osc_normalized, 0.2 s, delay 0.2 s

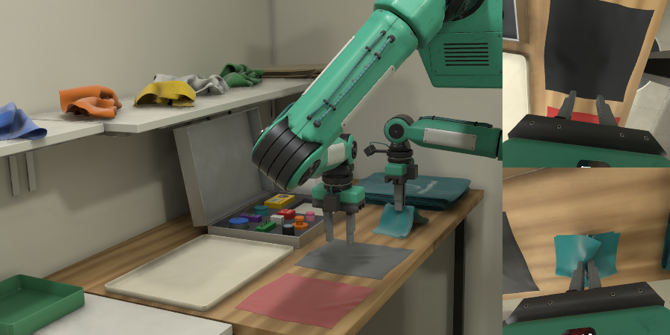R 308 -258 63, 0 1 -100, 1 -100 -1, 8. L 333 91 76, 1 -7 -100, -100 3 -1, 40. Base. Camera -279 1518 585, 50 -84 -21, -87 -50 -4

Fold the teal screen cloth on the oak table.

[0.002, 0.004, 0.122, -0.003, 0.000, 0.013, 0.88, 0.000, 0.000, 0.000, 0.000, 0.000, 0.000, 0.27, 0.000, 0.000, 0.000]
